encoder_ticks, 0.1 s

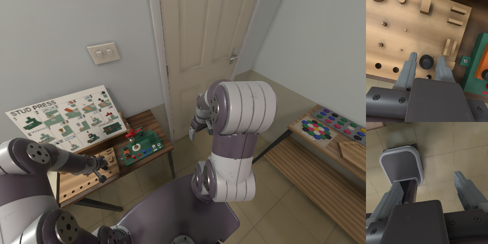R joints 29 -16 31 120 0 44 -29, 276 -308 195, 0 0 -100, 0 -100 0, 94. L joints 6 16 42 104 -2 -5 1, 460 227 47, 39 4 -92, 9 -100 0, 36. Torso joints 651. Base. Camera 7 -40 742, 54 -33 -77, -52 -86 0
2379,1870,2404,3419,2048,2548,1716,94,2111,2233,2527,3228,2030,1992,2062,36,651,0,0,2048

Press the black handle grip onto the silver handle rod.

2379,1870,2404,3418,2048,2548,1717,94,2111,2248,2536,3219,2033,1976,2059,36,651,0,0,2048
